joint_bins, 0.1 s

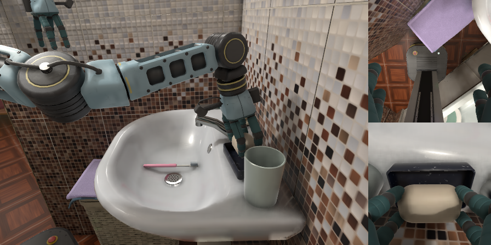R joints 54 56 -26 49 -129 86 106, 534 -622 902, 19 -14 -97, 60 80 0, 58, tips 19 -37 130, 19 37 131, -19 41 131, -19 -40 131. L joints 151 7 -117 99 150 -75 157, 347 -29 1120, 0 0 -100, 0 -100 0, 112, tips 19 66 131, 19 -66 131, -19 -66 131, -19 66 131. Torso joints 672. Camera 115 -866 1186, 61 66 -44, 71 -70 -5

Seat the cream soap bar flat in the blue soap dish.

129 125 127 123 127 124 126 99 128 128 128 128 128 128 128 128 128 128 128 128 128 128 128 128 128 128 128 255 128 128 128 128 128 128 128 128 128 128 128 128 128
